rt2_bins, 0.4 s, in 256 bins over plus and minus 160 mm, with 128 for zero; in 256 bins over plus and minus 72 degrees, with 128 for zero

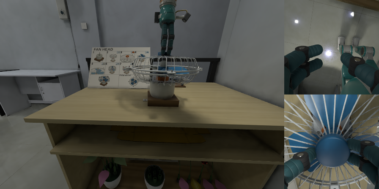R 627 -158 220, -1 1 -100, -99 15 1, 42, tips 0 -30 145, 12 29 146, -12 30 146. L 351 254 294, 0 0 -100, 1 -100 0, 25, tips 0 22 145, 12 -21 146, -12 -21 146. Base. Camera 188 -11 196, 93 -11 -34, -12 -99 0

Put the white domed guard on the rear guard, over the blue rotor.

0 128 128 125 128 128 128 157 128 109 133 128 144 131 128 144 131 128 128 128 128 128 128 203 128 128 128 128 128 128 128 128 128 128 128 128
